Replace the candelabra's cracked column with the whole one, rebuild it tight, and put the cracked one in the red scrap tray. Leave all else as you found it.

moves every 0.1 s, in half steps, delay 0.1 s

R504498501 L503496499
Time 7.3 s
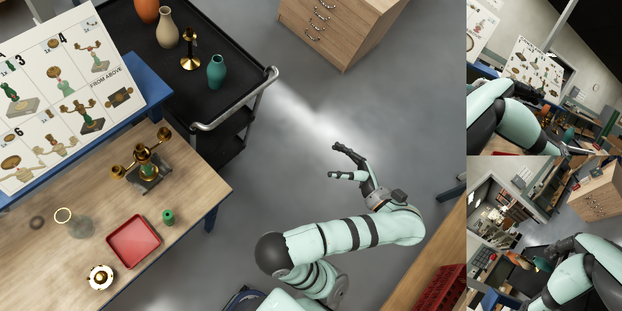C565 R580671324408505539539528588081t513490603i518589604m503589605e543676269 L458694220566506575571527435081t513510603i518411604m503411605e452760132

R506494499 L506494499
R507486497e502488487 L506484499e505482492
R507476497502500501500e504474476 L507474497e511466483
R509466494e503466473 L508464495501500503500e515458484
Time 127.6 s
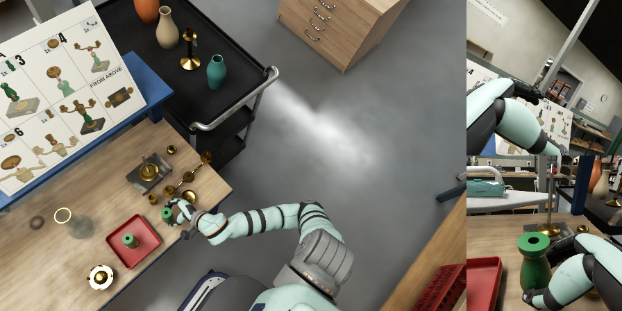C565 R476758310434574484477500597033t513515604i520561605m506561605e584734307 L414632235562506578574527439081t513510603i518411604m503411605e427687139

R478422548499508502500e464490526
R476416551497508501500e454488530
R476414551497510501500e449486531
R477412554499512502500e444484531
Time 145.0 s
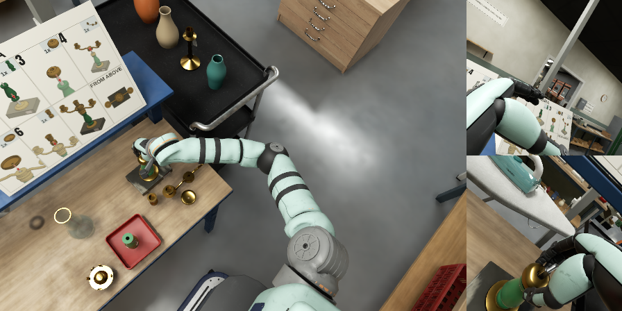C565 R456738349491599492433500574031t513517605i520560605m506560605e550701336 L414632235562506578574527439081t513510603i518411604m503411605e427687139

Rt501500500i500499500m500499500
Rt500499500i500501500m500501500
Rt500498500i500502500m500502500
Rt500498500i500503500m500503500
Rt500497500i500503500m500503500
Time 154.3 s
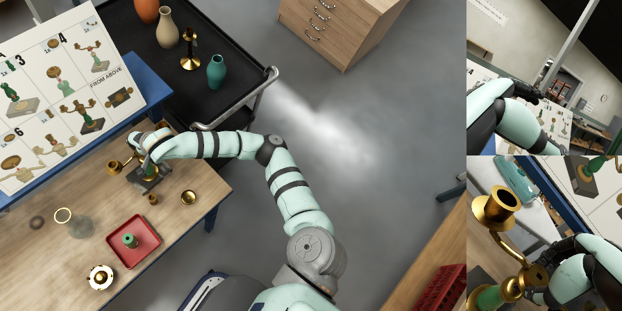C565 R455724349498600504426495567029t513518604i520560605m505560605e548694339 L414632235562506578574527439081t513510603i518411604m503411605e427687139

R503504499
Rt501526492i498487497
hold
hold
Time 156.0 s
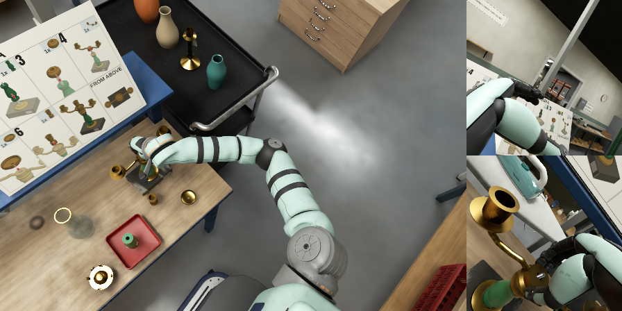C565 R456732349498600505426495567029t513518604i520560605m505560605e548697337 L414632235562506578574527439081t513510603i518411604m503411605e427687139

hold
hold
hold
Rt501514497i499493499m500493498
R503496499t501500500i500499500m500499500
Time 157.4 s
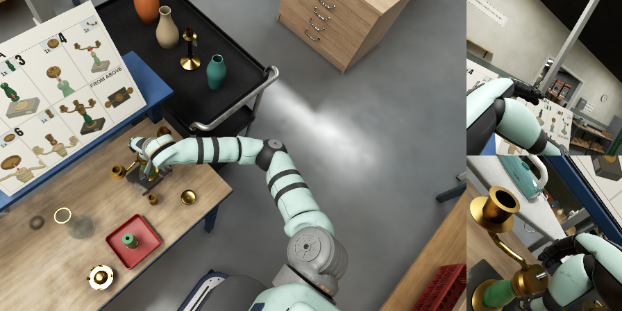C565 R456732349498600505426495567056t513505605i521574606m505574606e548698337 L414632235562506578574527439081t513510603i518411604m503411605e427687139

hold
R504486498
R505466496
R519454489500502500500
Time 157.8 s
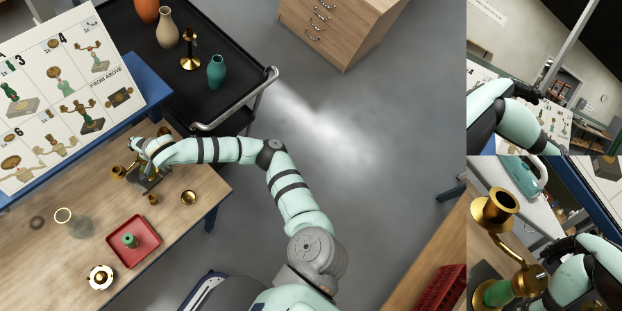C565 R456731349498600505426495567066t513500605i520578606m505579605e549697338 L414632235562506578574527439081t513510603i518411604m503411605e427687139

R548456474497504501500
R572478463493506503500
R584512459492508505500
R582544463492508505500
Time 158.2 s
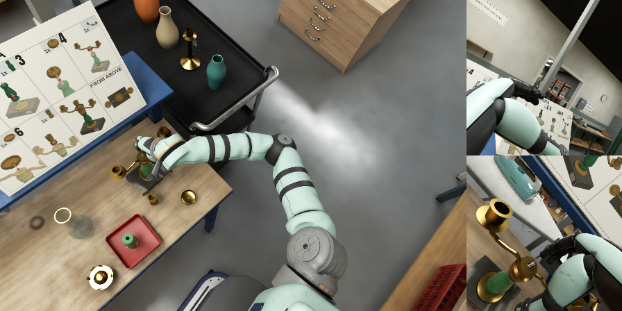C565 R465724344497600503427495569066t513500605i520579606m505579605e556694340 L414632235562506578574527439081t513510603i518411604m503411605e427687139

R570570467492508502500
R560584470492508502500
R556586472492508502500
R556586472491508503500
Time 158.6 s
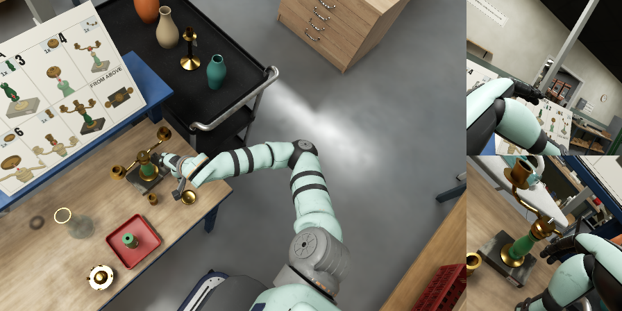C565 R481740336493600497433498574066t513500605i520579606m505579605e575702336 L414632235562506578574527439081t513510603i518411604m503411605e427687139

R558584473492508505500
R549574477495508504500
R527554484497504501500
R511534490
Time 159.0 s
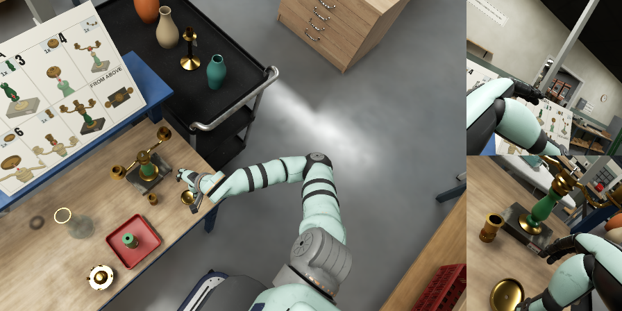C565 R492757331490599493437499578066t513500605i520579606m505579605e584708331 L414632235562506578574527439081t513510603i518411604m503411605e427687139

R502514497
hold
hold
R503496499
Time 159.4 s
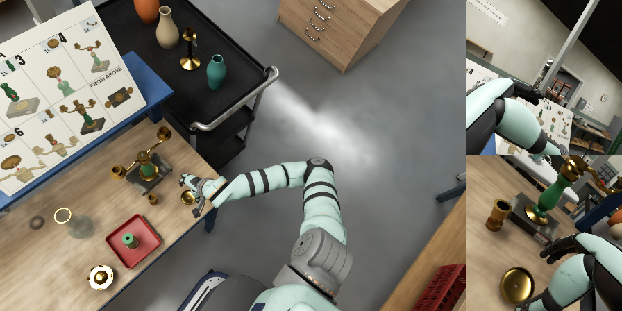C565 R492761330491599492437500578066t513500605i520579606m505579605e584710330 L414632235562506578574527439081t513510603i518411604m503411605e427687139

R503504499
R499516497
R498530496
R496540495e492518490
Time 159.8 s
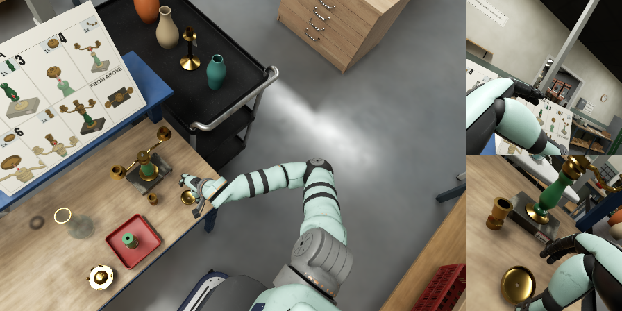C565 R492763330491599492437500578066t513500605i520579606m505579605e584712329 L414632235562506578574527439081t513510603i518411604m503411605e427687139

R498538496e492516490
R499528497e494514491
R501516498e496510495
hold
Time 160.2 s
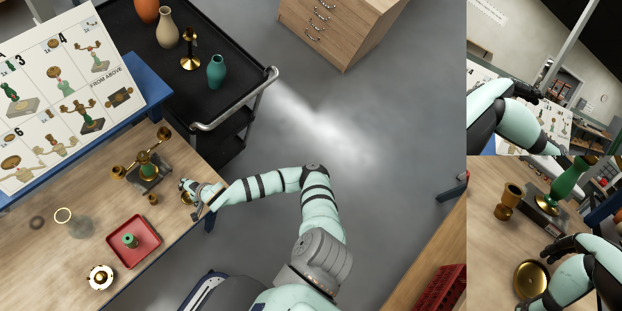C565 R491771329491599492437500578066t513500605i520579606m505579605e583714327 L414632235562506578574527439081t513510603i518411604m503411605e427687139

R501498498
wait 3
Rt500502500i500499500m500497501
Rt500504500i500497500m500495501
Rt500504500m500495500
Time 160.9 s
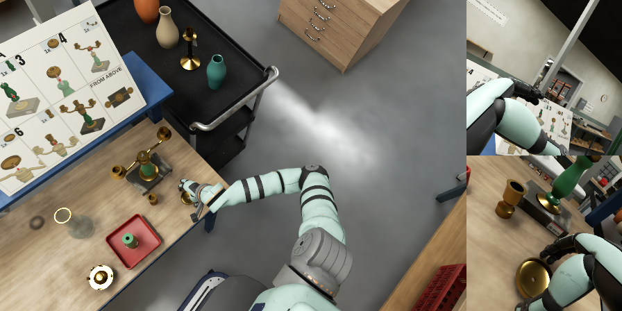C565 R491772329491599492437500578065t513500605i520578606m505578605e583715327 L414632235562506578574527439081t513510603i518411604m503411605e427687139

Rt500504500i500497500m500495500
Rt500504500i500497500m500495500
Rt500504500i500497500m500495500
Rt500504500i500497500m500495500
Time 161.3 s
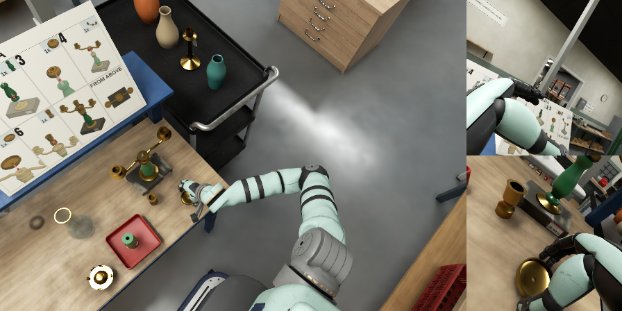C565 R491772329491599492437500578056t513505605i520575606m505572606e583715327 L414632235562506578574527439081t513510603i518411604m503411605e427687139

Rt500504500i500497500m500495500
Rt500499500i500497500m500499500
Ri500496500
Ri500496500
Ri500496500
Ri500495500
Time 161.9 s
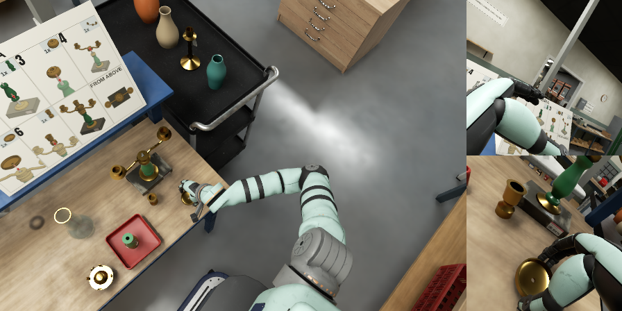C565 R491772329491599492437500578051t513505605i520568606m505569606e583715327 L414632235562506578574527439081t513510603i518411604m503411605e427687139

Rt500504500i499499499m500498499
Rt500509500i499498499m500496499
Rt500514500i499497500m500494499
Rt500512499i500495500
Ri500494500m500494499
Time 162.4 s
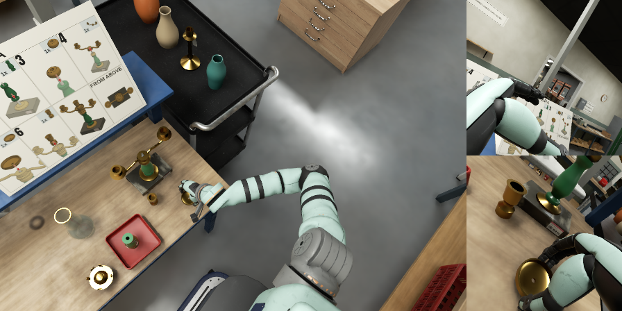C565 R491772329491599492437500578048t513507605i520568605m505568605e583715327 L414632235562506578574527439081t513510603i518411604m503411605e427687139

hold
R503486499
R501474498
R501466498
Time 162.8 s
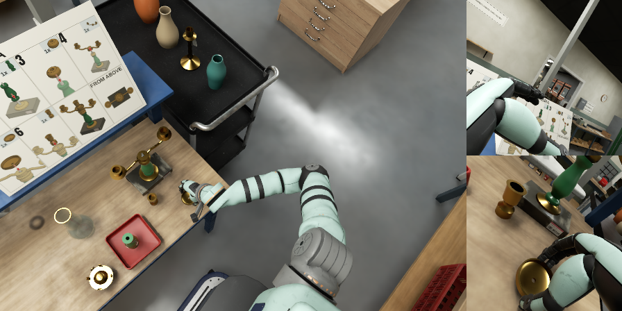C565 R491771329491599492437500578048t513508604i520568606m505568605e583714328 L414632235562506578574527439081t513510603i518411604m503411605e427687139

R502464501
R502476501
hold
hold
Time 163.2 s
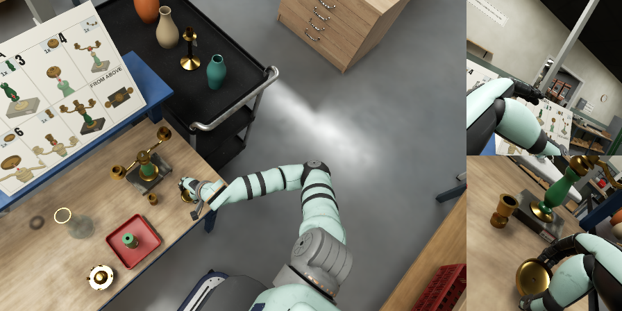C565 R491765329491599492437500578047t513507604i520568606m505568605e583712329 L414632235562506578574527439081t513510603i518411604m503411605e427687139

hold
hold
R493480503
R483458511t502511500
R471436519500498500500
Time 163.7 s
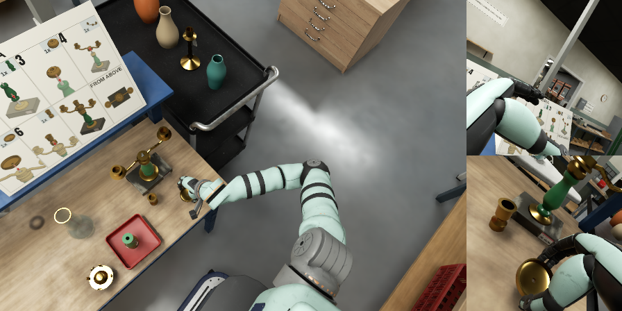C565 R490762330491599492437500578047t513507604i520568606m505568605e582712329 L414632235562506578574527439081t513510603i518411604m503411605e427687139

R461420523
R458412525500498500500e457458529
R456410527500496500500
R455408525
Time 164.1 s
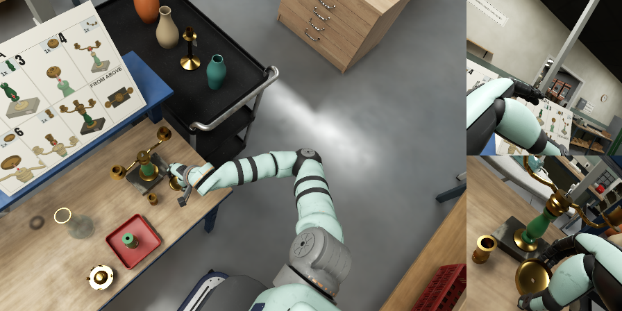C565 R481745335491599492436500576047t514507605i520568606m505567605e575705335 L414632236562506578574527439081t513510603i518411604m503411605e427687139

R458408525499498502500
R458408525499496502500
R454414527t499511499
R441446536502498501500
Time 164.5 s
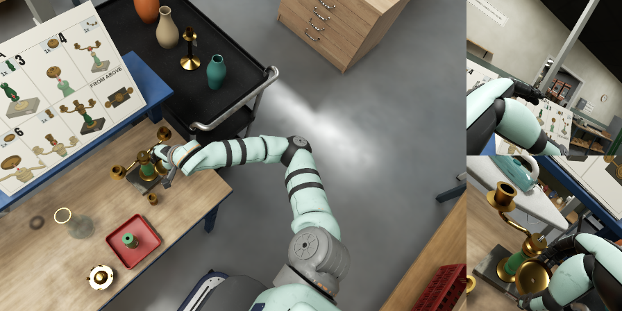C565 R471726341491599491434501575047t514508605i520568606m505567605e565696340 L414632235562506578574527439081t513510603i518411604m503411605e427687139

R431482541502498501500
R439500534
R460504524
R483504511
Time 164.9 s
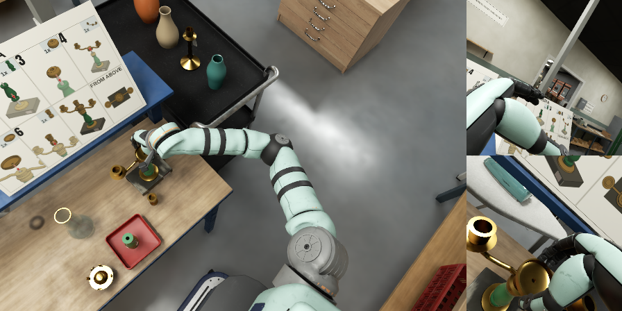C565 R457722348492599491433501574047t513508605i521568606m505567605e551693339 L414632236562506578574527439081t513510603i518411604m503411605e427687139

R499500502
hold
hold
R502506501
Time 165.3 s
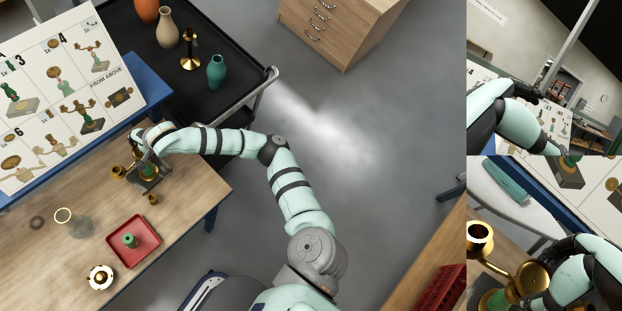C565 R456723349491599492433500574047t513508605i521568606m505567605e549694339 L414632235562506578574527439081t513510603i518411604m503411605e427687139

R500512500
R500512500
R502510501
hold
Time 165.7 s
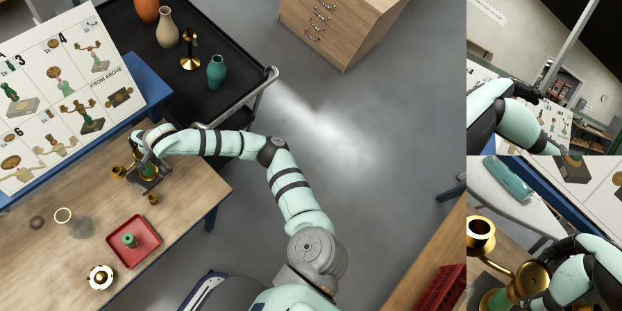C565 R455725350491599492433500574047t513508605i521567606m505567605e549695338 L414632235562506578574527439081t513510603i518411604m503411605e427687139

hold
hold
hold
R503502499
R503506499
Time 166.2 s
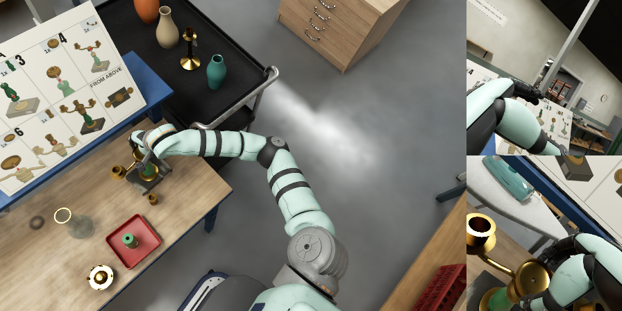C565 R455726350491599492433500574047t513508605i521567606m505567605e549695338 L414632235562506578574527439081t513510603i518411604m503411605e427687139

R504508498
R504506498
R503502499
hold
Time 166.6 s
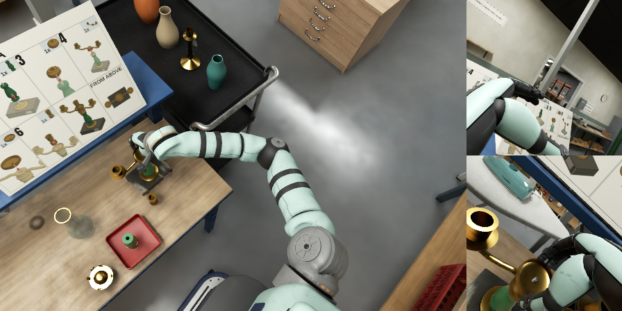C565 R456728350491599492433500574047t513508605i521567606m505567605e550696338 L414632235562506578574527439081t513510603i518411604m503411605e427687139

R501498498
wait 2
R503496499
Rt501505500i499497500m500497500
Rt501500500i500499500m500499500
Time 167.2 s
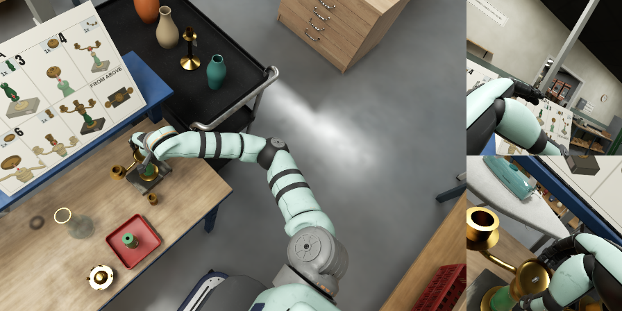C565 R455728349491599492433500574047t513508605i521568606m505567605e549696338 L414632235562506578574527439081t513510603i518411604m503411605e427687139

Rt500499500i500501500m500501500
Rt500499500i500502500m500502500
Rt499498500i500503500m500503500
Rt500497500i500503500m500503500
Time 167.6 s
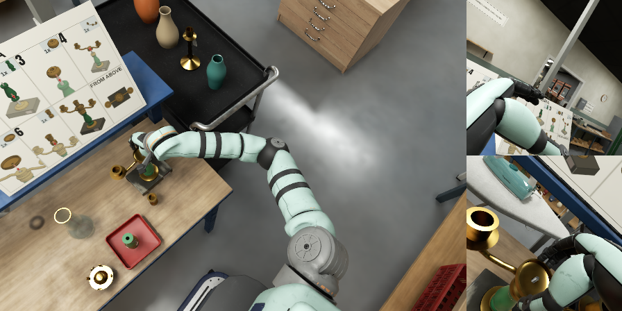C565 R455728350491599492433500574051t513505605i520569606m505569605e549696338 L414632235562506578574527439081t513510603i518411604m503411605e427687139

Rt500493500i500509500m500509500
Rt500495500
Rt500497500
hold
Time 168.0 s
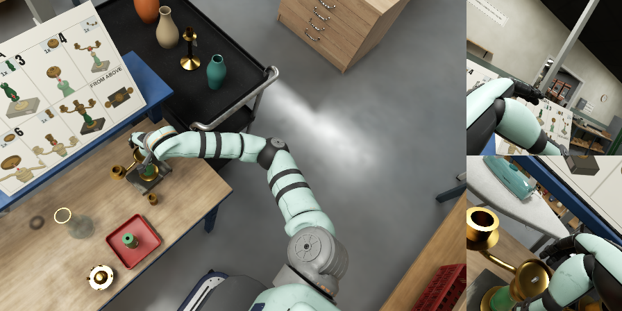C565 R455728349491599492433500574066t513500605i520578606m505578605e549696338 L414632235562506578574527439081t513510603i518411604m503411605e427687139

R503488499
R506472499500498500500
R509466487501490498500
R512470467503480499500
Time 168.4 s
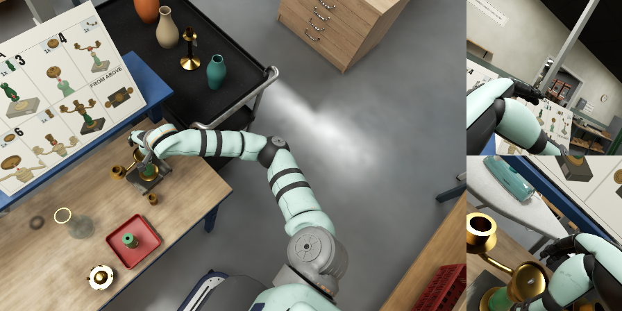C565 R456724348492599492430500572066t513500605i520578606m505578605e550694339 L414632235562506578574527439081t513510603i518411604m503411605e427687139

R514480457503472499500
R514492449504468498500
R513504451504468498500
R511514454504468498500
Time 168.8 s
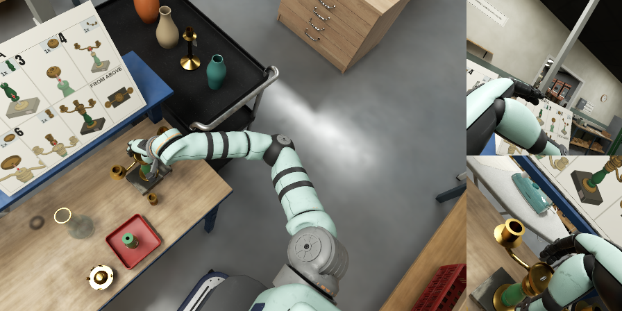C565 R459723338494600494416499554066t513500605i520578606m505578605e553694339 L414632235562506578574527439081t513510603i518411604m503411605e427687139

R508524462503466499500
R508536469503466499500
R506542476504466498500
R506548480504466498500
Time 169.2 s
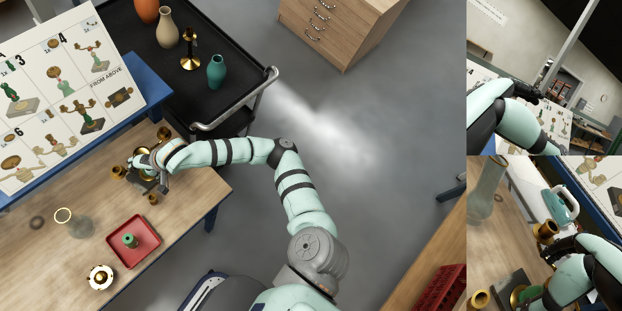C565 R460730331497600496405499531066t513500605i520578606m505578605e556699338 L414632235562506578574527439081t513510603i518411604m503411605e427687139

R506550483504468498500
R506550483503468499500
R506552480503466499500
R506552480506468499500
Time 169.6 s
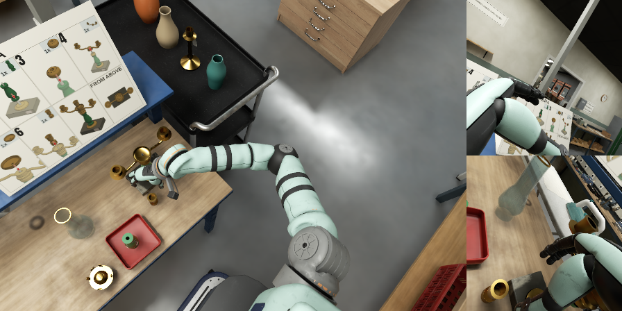C565 R461742327499600498400499506066t513500605i520578606m505578605e557704336 L414632235562506578574527439081t513510603i518411604m503411605e427687139

R505548484504474498500
R504540491501484498500
R503528495500492500500
hold
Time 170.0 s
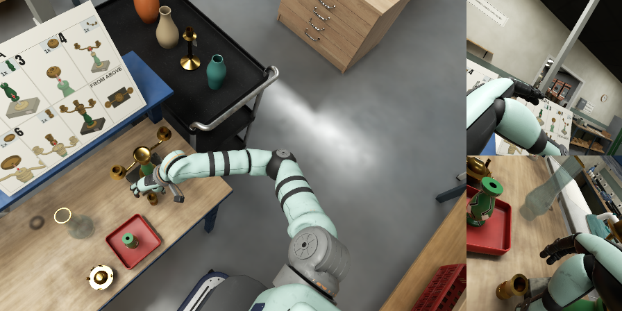C565 R461752325500600500400500492066t513500605i520578606m505578605e557707334 L414632235562506578574527439081t513510603i518411604m503411605e427687139

hold
hold
R503512499t500505500i500496500m500495500
R503530499t500510500i500490500m500489500
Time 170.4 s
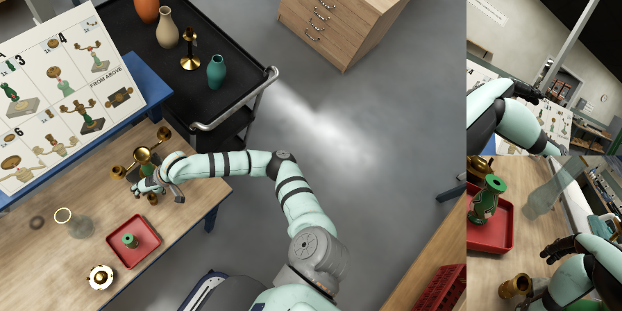C565 R462753325500600500400500492065t513500605i520578606m505578605e558708333 L414632235562506578574527439081t513510603i518411604m503411605e427687139

R503542499t500511500i500490500m500489500
R503546499t500502500i499501500m500499500
R503538499502500501500t500506500i499498500m500497500
R503524499t500502500i500497500
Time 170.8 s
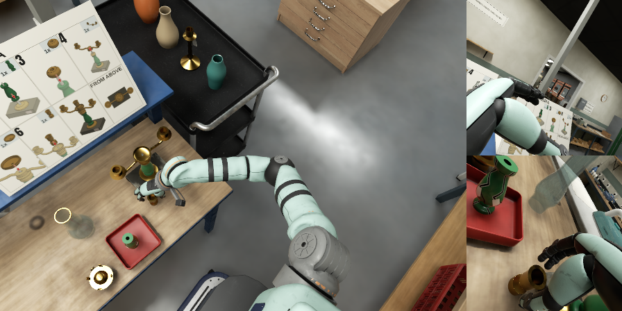C565 R462762325500600500400500492050t513508605i520572606m505570605e557712331 L414632235562506578574527439081t513510603i518411604m503411605e427687139

R503510499t500503500i500497500
Rt500501500i500497500
Rt500504499i500499499m500498499
Rt500501500i500498500m501500500
Rt500503500i500498500m500497500
Rt500503500i500495500m500495500
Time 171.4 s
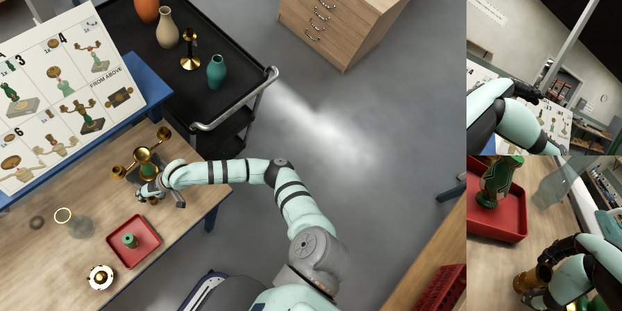C565 R462764325500600500400500492041t513513605i520567606m506566605e558713330 L414632235562506578574527439081t513510603i518411604m503411605e427687139

Rt500504500i500495500
Rt500504500i500494500m500495500
Rt500504500i500495500m500495500
Rt500504500i500494500m500495500
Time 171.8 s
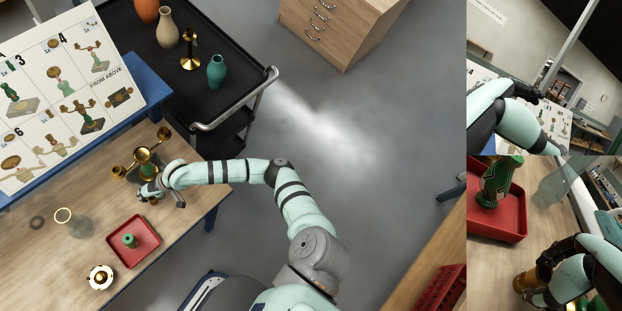C565 R462764325500600500400500492031t513517605i520561606m505560605e558713330 L414632235562506578574527439081t513510603i518411604m503411605e427687139

Rt499504500i500494500m500495500
Rt499504500i500494500m500495500
Rt500505500i500494500m500495500
Rt500501500i500499500m500495500
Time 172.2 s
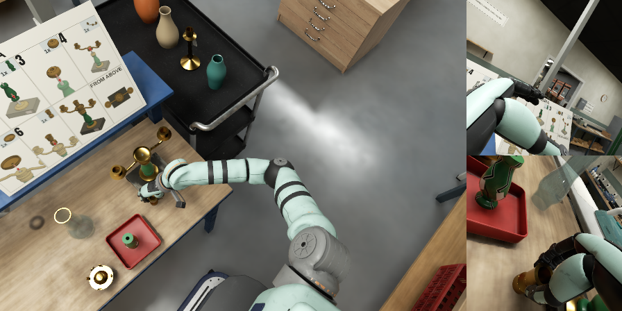C565 R462764325500600500400500492022t512521605i520555606m505555605e557713330 L414632235562506578574527439081t513510603i518411604m503411605e427687139

Rt500504499i500497499m500499499
Rt501511497i499494498m500496498
Rt502517495i499491497m500494497
Rt501513497i499493498m500495498
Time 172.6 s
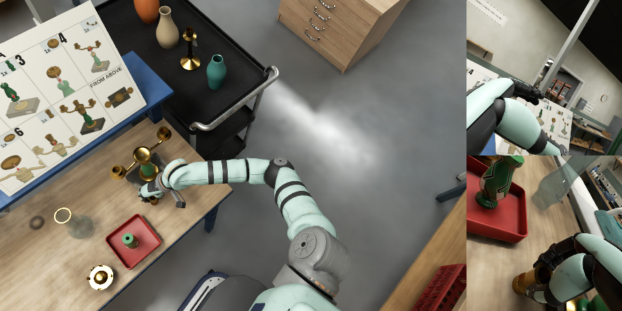C565 R462764325500600500400500492019t513522604i520554606m505553605e558713330 L414632235562506578574527439081t513510603i518411604m503411605e427687139

Rt501513497i499492498m500494498
hold
Rt501514496
Ri498491497m500493497
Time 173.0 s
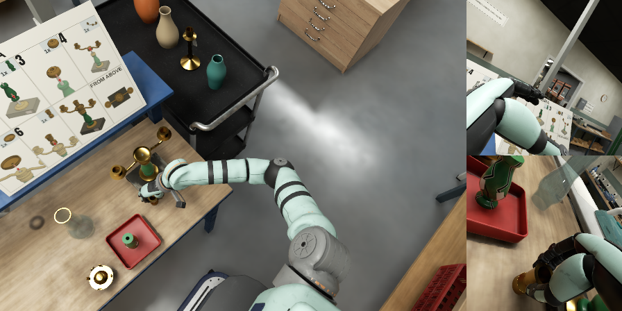C565 R462765325500600500400500492018t513522604i521553606m505553605e558713330 L414632235562506578574527439081t513510603i518411604m503411605e427687139

hold
R503486499t502515496
R503474499m499493497
R503466499t502516495
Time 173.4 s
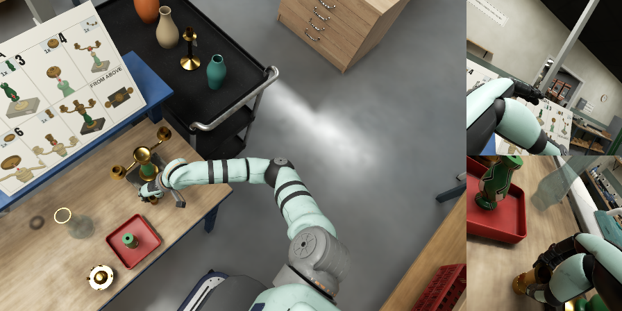C565 R462762325500600500400500492018t513522604i521553606m506553605e558712331 L414632235562506578574527439081t513510603i518411604m503411605e427687139

R503464499
R501474498t502518495i498490497m500492497
hold
hold
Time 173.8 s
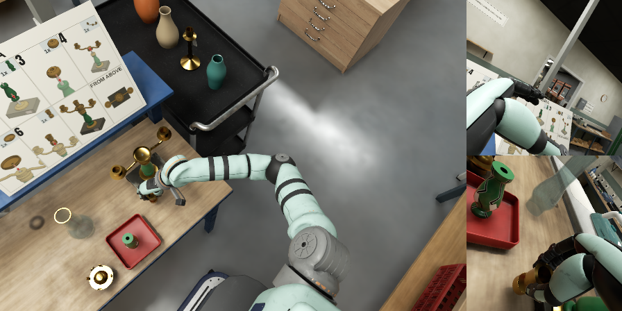C565 R462757325500600500400500492018t513523604i521553606m505553605e558710332 L414632235562506578574527439081t513510603i518411604m503411605e427687139

hold
R502480504500488500500
R501464510500478500500
R500454512500472500500
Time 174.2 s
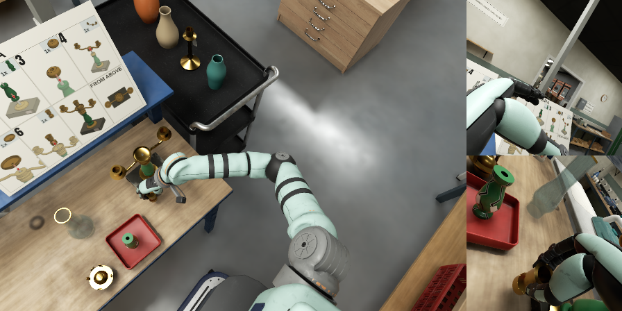C565 R462755326500600500401500486018t513523604i521553606m505553605e558709333 L414632235562506578574527439081t513510603i518411604m503411605e427687139

R498450511500466500500
R498448513500466500500
R498448513498466499500
R498448513498466499500
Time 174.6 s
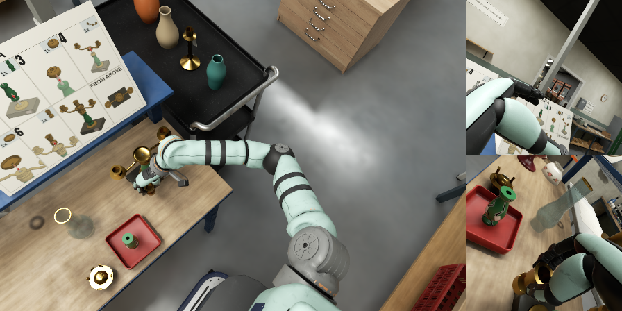C565 R461744329500600500409500459018t513523604i521553606m505553605e554701337 L414632235562506578574527439081t513510603i518411604m503411605e427687139

R498446513500466500500
R500446512500466500500
R500448512500466500500
R498448513500466500500
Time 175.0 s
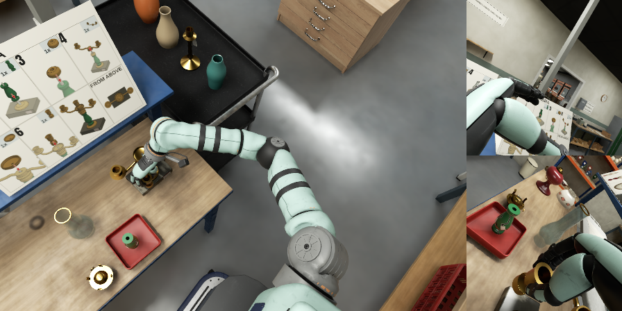C565 R460733332500600500423500437018t513523604i521553606m505553605e548694338 L414632235562506578574527439081t513510603i518411604m503411605e427687139

R498448513500466500500
R500448512500466500500
R498448513500468500500
R498452518500468500500
